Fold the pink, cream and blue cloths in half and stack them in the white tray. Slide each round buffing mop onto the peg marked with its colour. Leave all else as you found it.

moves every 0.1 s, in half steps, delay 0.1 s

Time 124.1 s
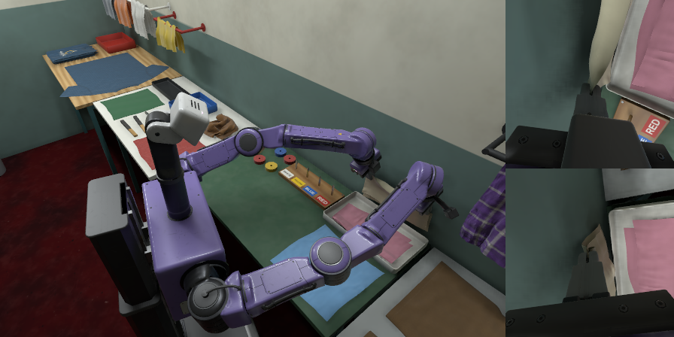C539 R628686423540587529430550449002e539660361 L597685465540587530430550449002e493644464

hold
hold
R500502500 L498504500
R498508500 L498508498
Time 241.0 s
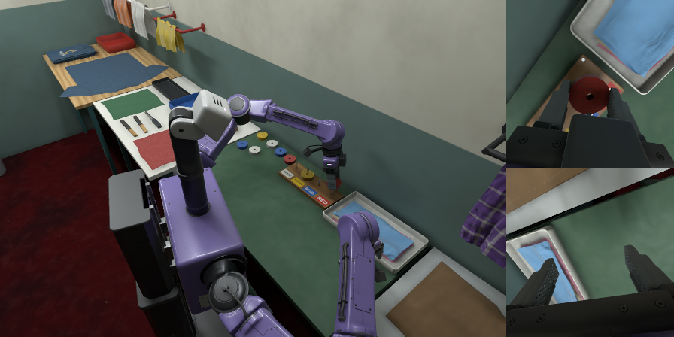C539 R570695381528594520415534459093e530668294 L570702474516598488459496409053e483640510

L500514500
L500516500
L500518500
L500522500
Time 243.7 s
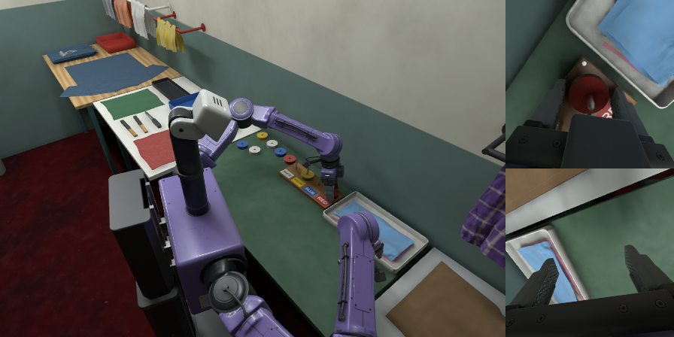C539 R570695382528594520415534459093e530668294 L570714474516598488459496409066e484645511

L498456502
L489442509
L476434523
L457436545e447482530
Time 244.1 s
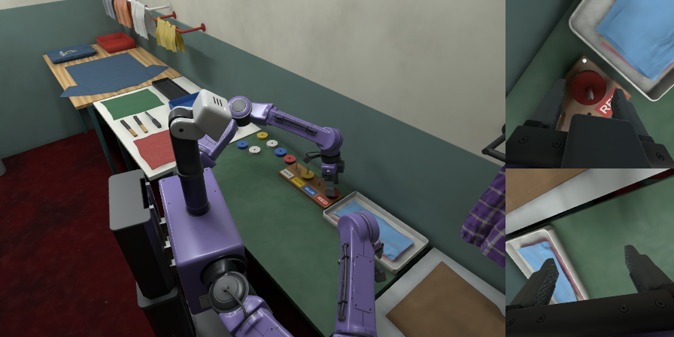C539 R570696381528594520415534459093e530668294 L569708475516598488459496409066e483643511

L439446565e429488544
L427458581e416498556
L417468588e408504557
L414476590502500500500e402512557
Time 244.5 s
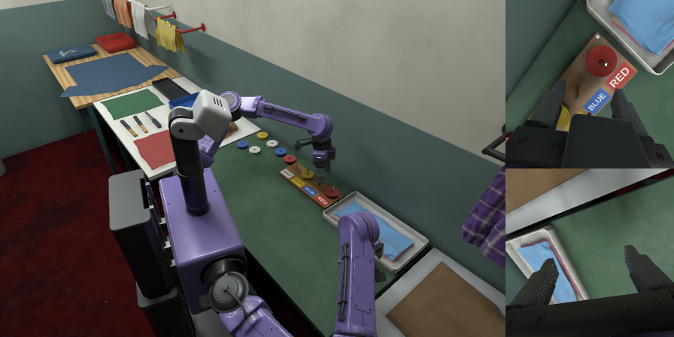C539 R570695382528594520415534459093e530668294 L561700484516598488459496409066e474640516

L412482593e399520554
L412488595e399528550
L412490595502500500500e401534546
L412494595e402542541
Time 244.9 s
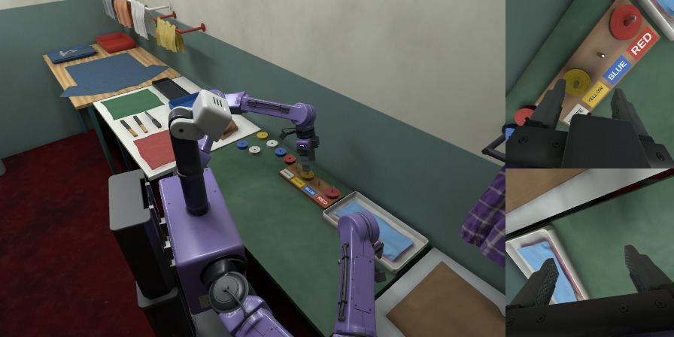C539 R570696381528594520415534459093e530668294 L547696498517598489459497409066e459643525

L412498595502500500500
L412500595
L412504595502500500500
L412506595502500500500
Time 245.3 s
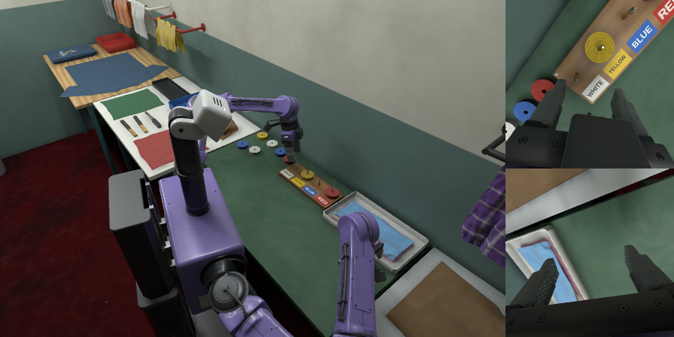C539 R570695382528594520415534459093e530668294 L536696511518598490459498409066e444649531

L412510597
L412514597502500500500
L412516595
L412520595502500500500
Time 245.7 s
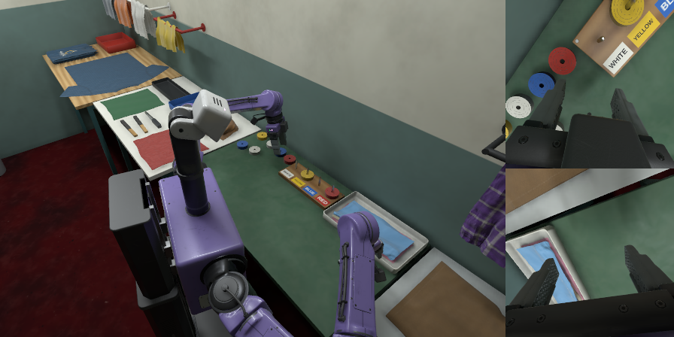C539 R570695382528594520415534459093e530668294 L521697527519598490459499409066e430660534

L414524592
L416530592
L417534588e450582488
L423540583
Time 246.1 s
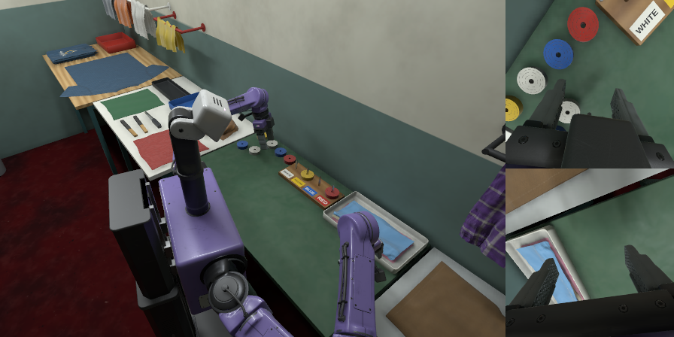C539 R570695382528594520415534459093e530668294 L510700539520598490459499409066e421675534

L430546574
L443554561502498502500
L457560545
L473562527
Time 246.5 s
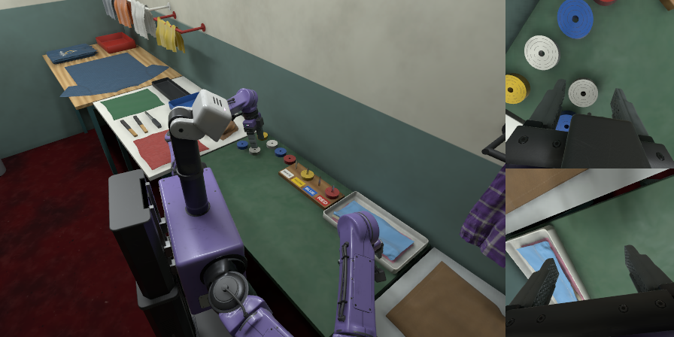C539 R570695382528594520415534459093e530668294 L498707552520598491459500409066e415685532

L485558514
L494550505
L498542502500500502497
L500532500
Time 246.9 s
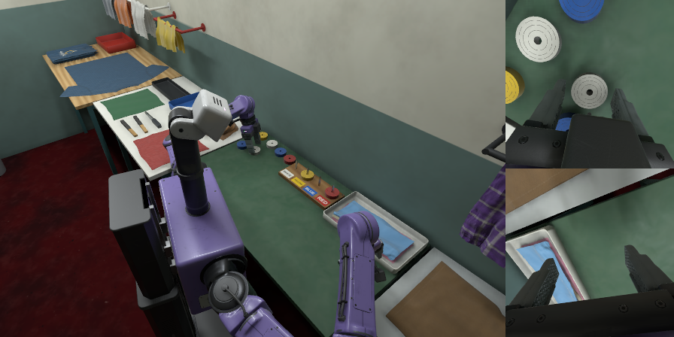C539 R570695382528594520415534459093e530668294 L496715554519598491460500408066e412691530

L500524500500500500500
L500514500
hold
hold
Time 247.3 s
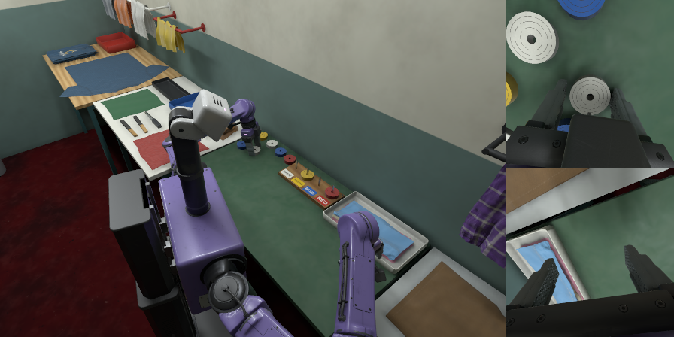C539 R570695382528594520415534459093e530668294 L496720554519598491460500408063e411692529

L500500500500500500497
L500500500500500500496
hold
L500500500500500500497
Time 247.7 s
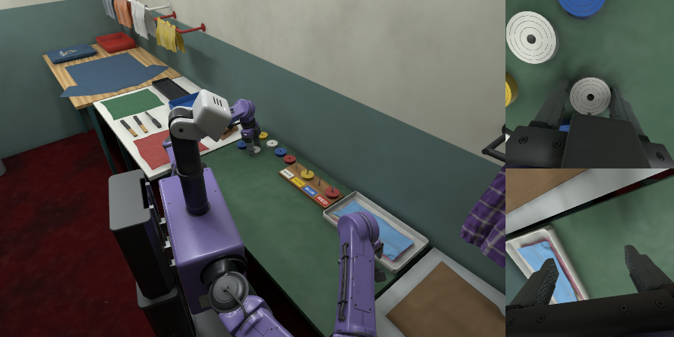C539 R570695382528594520415534459093e530668294 L496720554519598491460500408059e411692529

hold
L500500500500500500497
hold
hold
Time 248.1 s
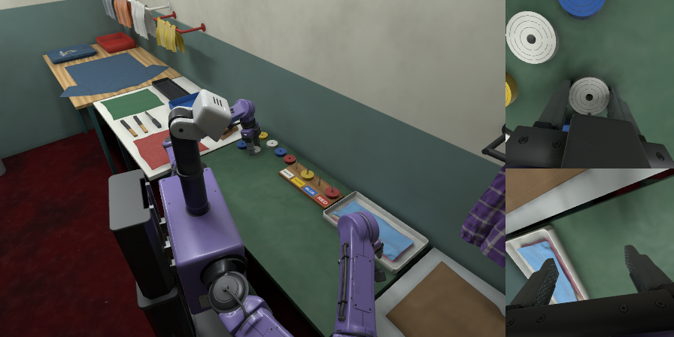C539 R570695382528594520415534459093e530668294 L496720554519598491460500408053e411692529

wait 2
L500494500
L500488500
L500474500
L500464500500500500497
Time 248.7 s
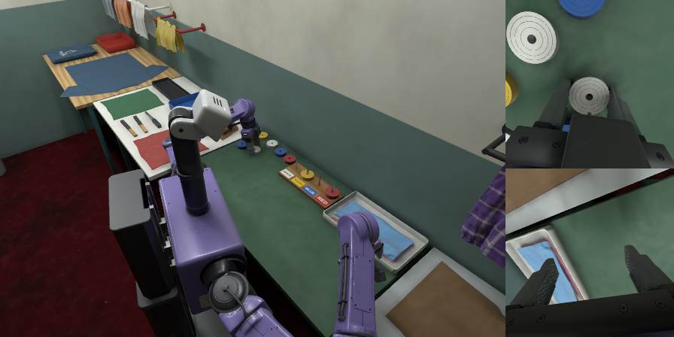C539 R570695382528594520415534459093e530668294 L496719554519598491460500408053e411692529

L504448496500500500509
L509438491
L524430477
L542428463
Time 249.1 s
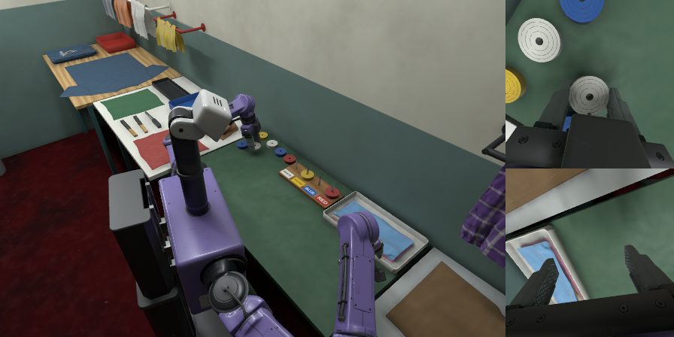C539 R570695382528594520415534459093e530668294 L496714554519598491460500408052e412689530

L560434447
L575442433
L586454424
L591464419
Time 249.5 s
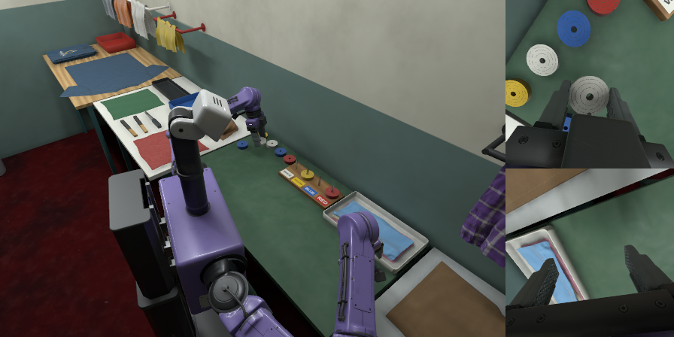C539 R570695382528594520415534459093e530668294 L503702547519598491460500408052e417680533

L593474417
L595482417
L591490419
L588496422
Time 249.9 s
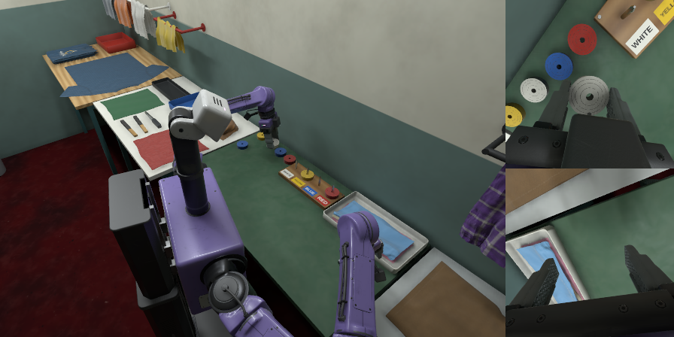C539 R570695382528594520415534459093e530668294 L516698537519598492460500408052e427667535

L582502428
L575506435
L564510444
L555512451
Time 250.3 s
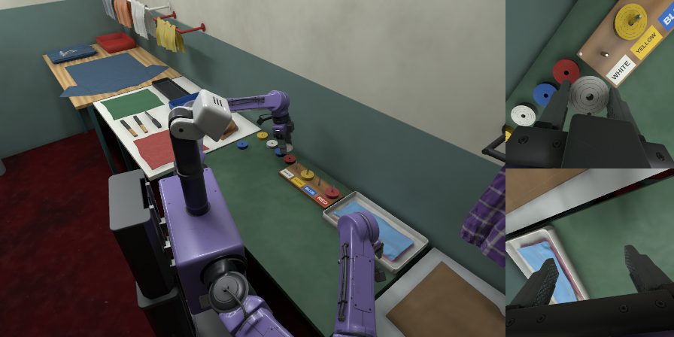C539 R570695382528594520415534459093e530668294 L530697524518598492460500408052e437656534

L544516461
L535516470
L524516479
L515512488
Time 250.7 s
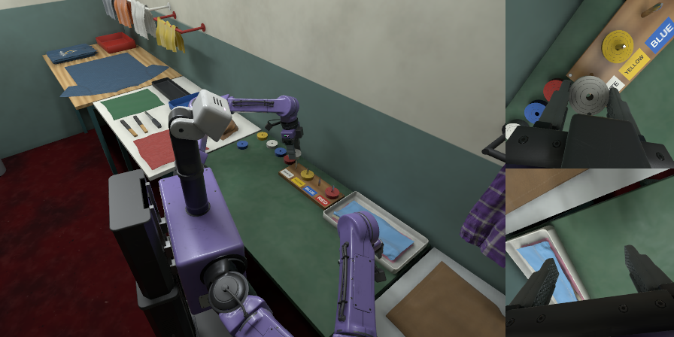C539 R570695382528594520415534459093e530668294 L538699517519598491460500408052e444652532

L507508493
hold
hold
hold
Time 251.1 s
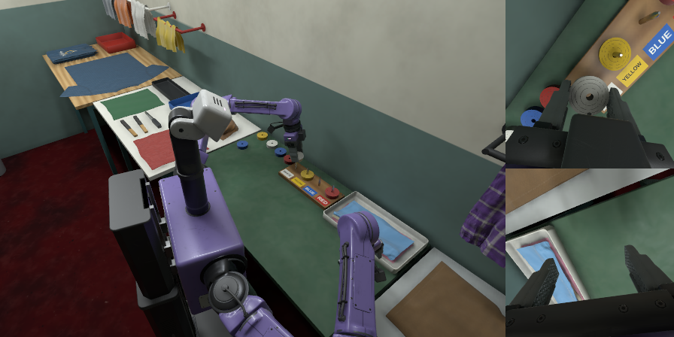C539 R570695382528594520415534459093e530668294 L540701516519598491460500408052e446651532

hold
L500502500491500495500
L502504500485500492500
L502508498479500488500
L502510498479500488500
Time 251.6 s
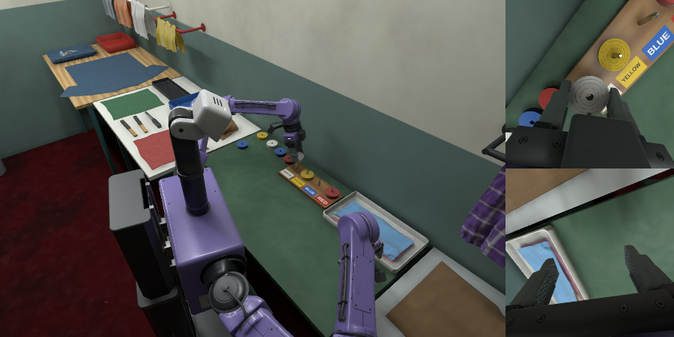C539 R570696381528594520415534459093e530668294 L540701515521597489460498408052e445652532

L502514498483500492500
L500516498
L500518500
L500520500
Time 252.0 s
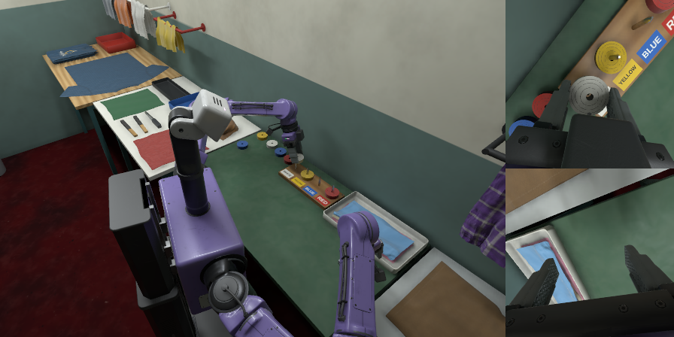C539 R570695382528594520415534459093e530668294 L540703515525594479459491409052e443656533

L500524500
L500528500
L500532500
L500534500
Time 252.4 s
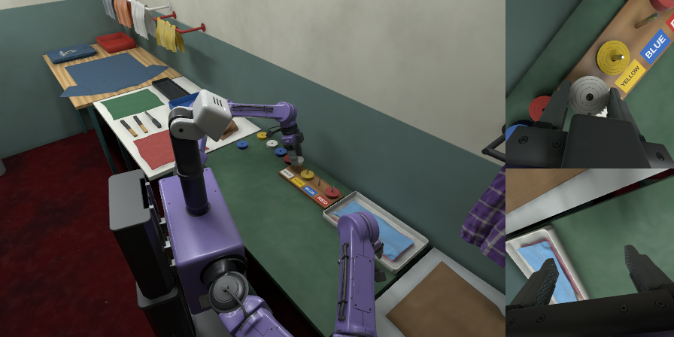C539 R570695382528594520415534459093e530668294 L540706515526594479459490409052e442657534

L500534500
L500530500
L500526500
L500520500
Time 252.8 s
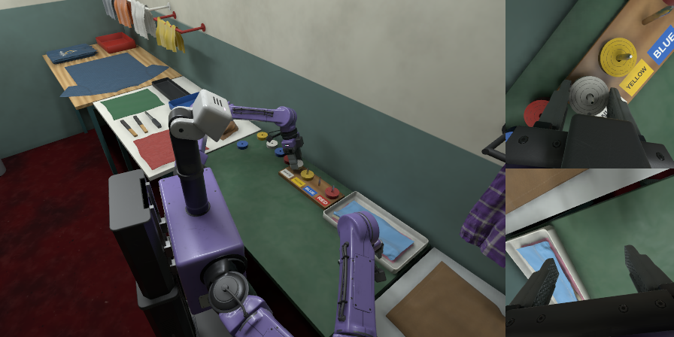C539 R570695382528594520415534459093e530668294 L540712515525594479459490409052e443658534

hold
L500506500
hold
hold
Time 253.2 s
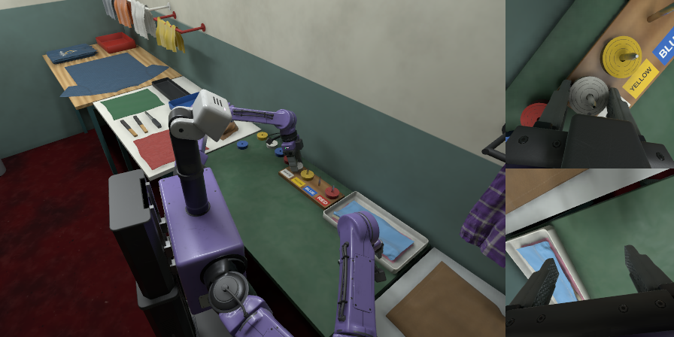C539 R570695382528594520415534459093e530668294 L540714515525594479459490409052e443659534

L500500500500500500514
hold
hold
hold
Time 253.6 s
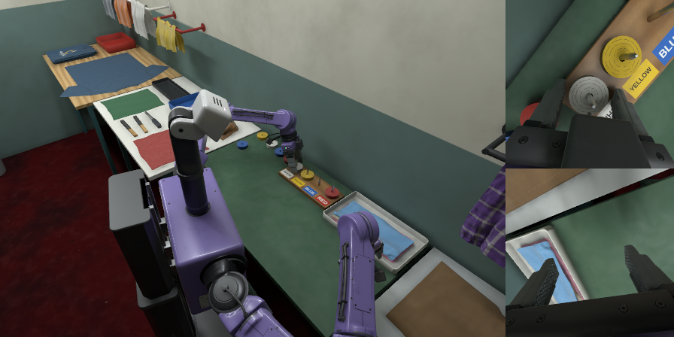C539 R570695381528594520415534459093e530668294 L540714515525594479459490409066e443659534

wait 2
R500496500 L500496500
R500482500e500482500 L500484500e500490502
R500464500e500462500 L500464500e500470502
R500444500e500444500 L500444500e500450502
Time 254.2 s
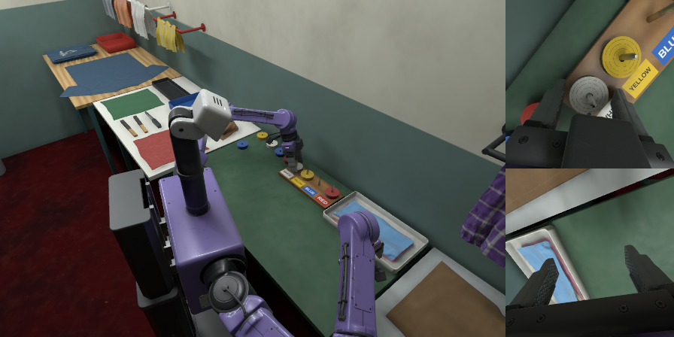C539 R570694382528594520415534459093e530668294 L540713515525594479459490409066e443659534

R498432500e500434500 L498430500e500436500
R500426500e500432502 L498426500e500434500
R500428500e500434502 L500430500e500434500
R500440500e500438498 L500442500e502438500
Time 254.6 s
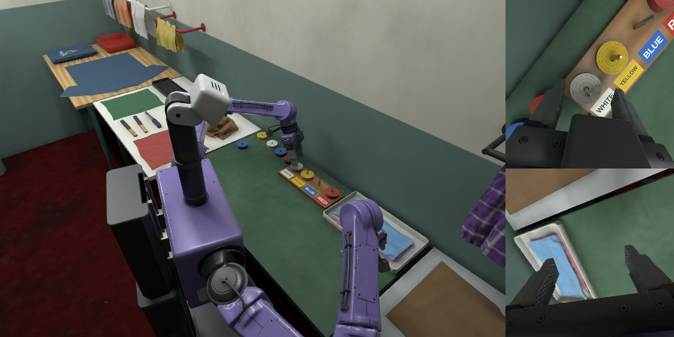C539 R570684382528594520415534459093e530659294 L540703515525594479459490409066e443651534

R500460500e498454498 L500462500e502456502
L500480500e502470500
R500494500 Le500490500
hold
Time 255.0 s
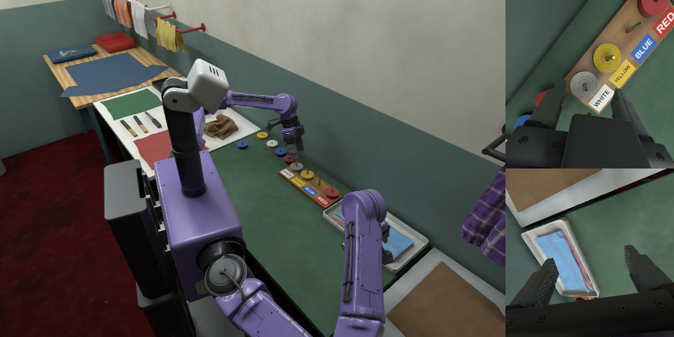C539 R570678382528594520415534459093e530651294 L540697515525594479459490409066e443643535

hold
hold
hold
L494498503
L489498507
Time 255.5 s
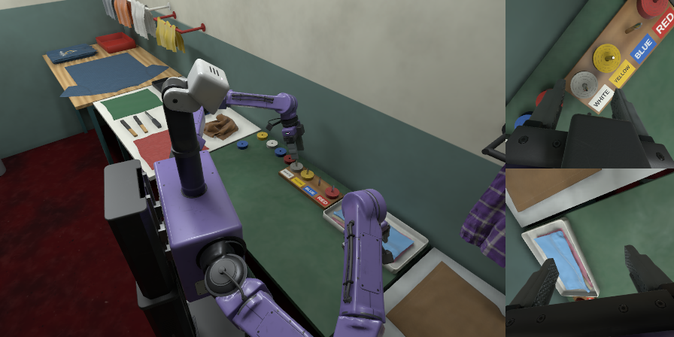C539 R570678382528594520415534459093e530651294 L540697515525594479459490409066e443642534

L478498517
L467498528
L452496542
L439494551
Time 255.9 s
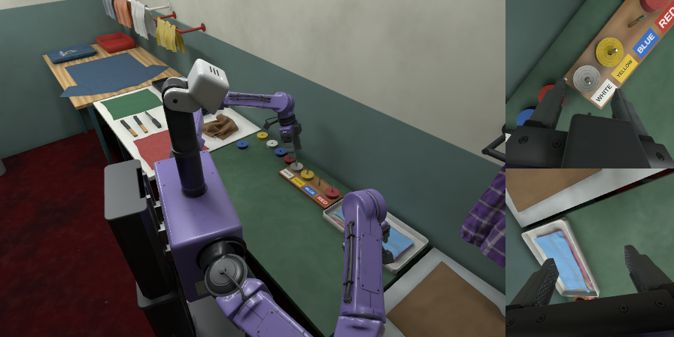C539 R570678382528594520415534459093e530651294 L537697518526594479459490409066e440644535

L427494563
L416494572502500502500
L408498579504500504500
L405500581509500505500
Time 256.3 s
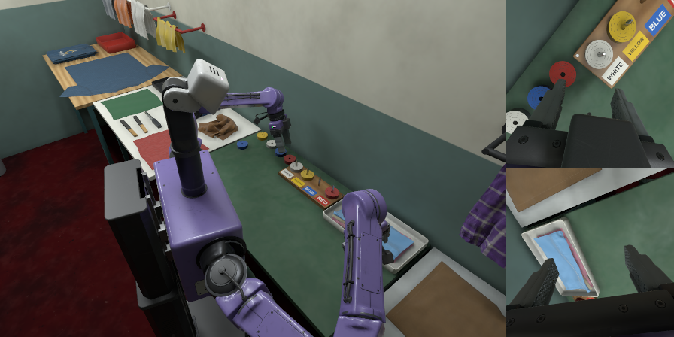C539 R570678382528594520415534459093e530651294 L526696527526594479460491409066e430650535

L403502584511500505500
L401502584511500507500
L401506586511500507500
L401508586511500507500
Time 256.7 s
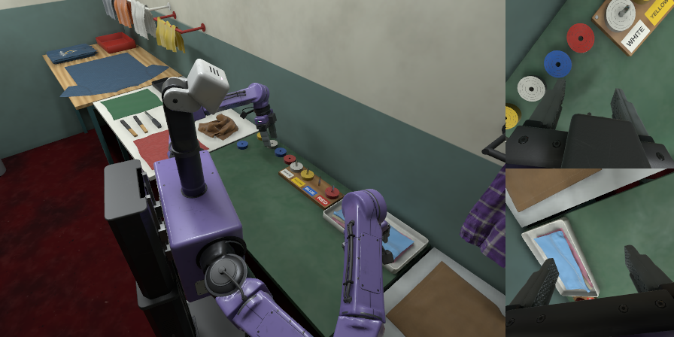C539 R570678382528594520415534459093e530651294 L511696540524596483460494409066e419661534

L401516586511500507500
L401520584511500507500
L403526582509500507500
L408534579509500505500
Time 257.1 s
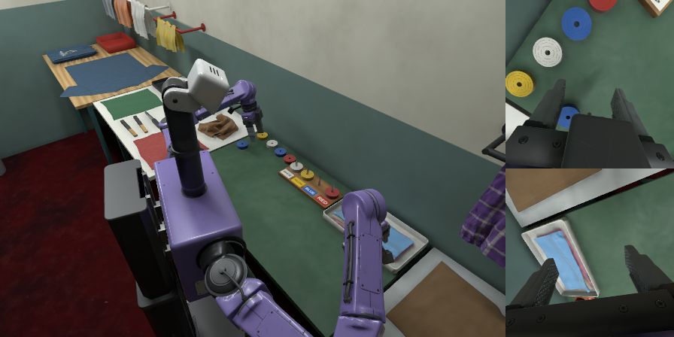C539 R570678382528594520415534459093e530651294 L497698552521597488460498409066e412670530

L418544572
L428552560
L445560547
L461564531
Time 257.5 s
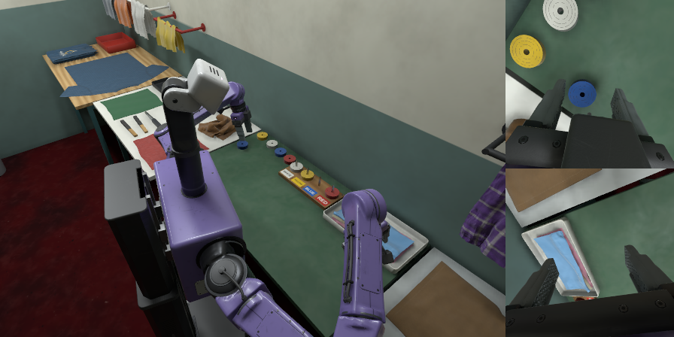C539 R570678382528594520415534459093e530651294 L484704563520598491460500409066e406677526

L478564519
L489560509
L496552502
L500542500500500500497
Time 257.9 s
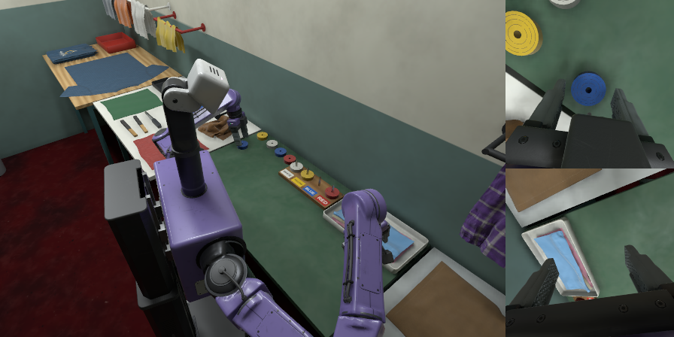C539 R570678382528594520415534459093e530651294 L481714566519598491460500408066e404682524

L500530500
L500522500
hold
hold
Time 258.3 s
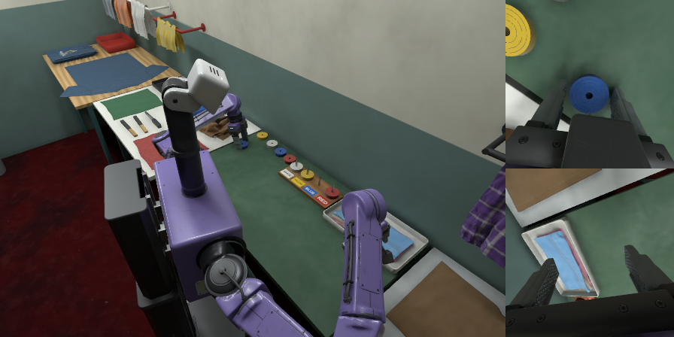C539 R570678382528594520415534459093e530651294 L481719566519598491460500408063e404683523

hold
L500500500502500500497
L500500500502500500496
hold
hold
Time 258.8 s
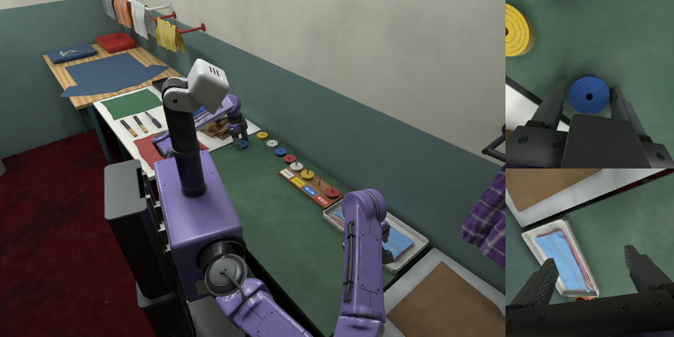C539 R570678382528594520415534459093e530651294 L481720566519598492460500408063e404684522

hold
L500500500500500500497
hold
L500500500500500500497
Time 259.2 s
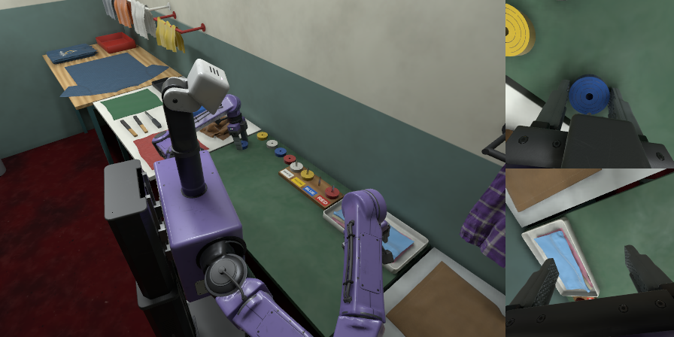C539 R570678382528594520415534459093e530651294 L481720566520598492460500408056e404684522

hold
L500500500500500500497
hold
hold
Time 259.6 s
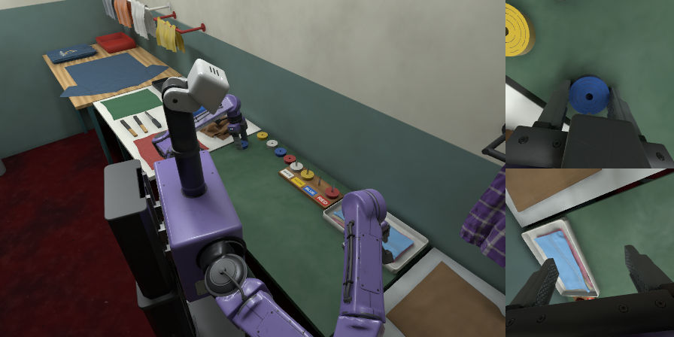C539 R570678382528594520415534459093e530651294 L481720566520598492460500408052e404684522

hold
hold
hold
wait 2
L500498500500500500508
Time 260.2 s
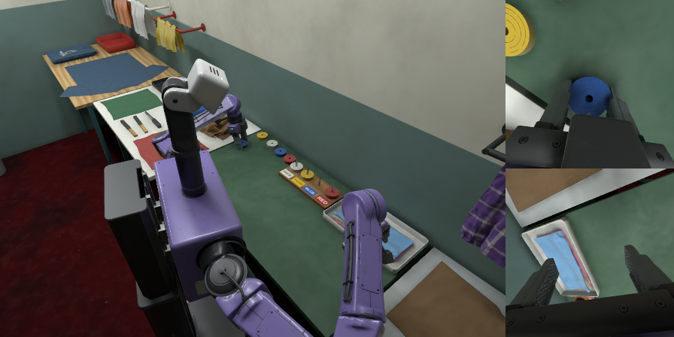C539 R570678382528594520415534459093e530651294 L481720566520598492460500408051e404684522

hold
hold
hold
L500500500500500500497
